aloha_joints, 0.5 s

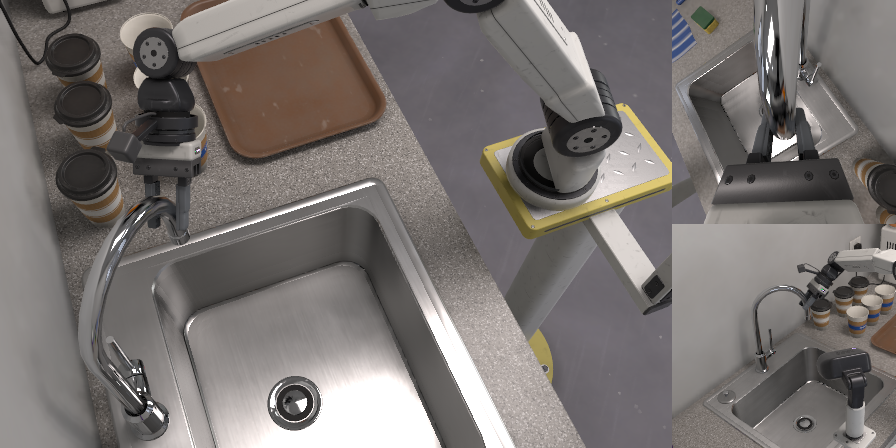R joints 17 32 81 50 69 -98, 663 -24 268, 30 66 -69, 89 -45 -5, 23. Camera 632 430 973, -19 -46 -87, -93 36 1
[0.292, 0.551, 1.416, 0.875, 1.208, -1.716, 0.34]

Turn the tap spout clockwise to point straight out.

[0.182, 0.287, 1.811, 0.996, 0.850, -1.567, 0.22]
